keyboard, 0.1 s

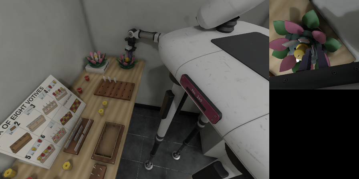R -50 694 1066, -14 99 -3, 65 11 75, 17. Base. Camera 768, 0 74 67, 100 0 0

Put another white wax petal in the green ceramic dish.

> d1 r5
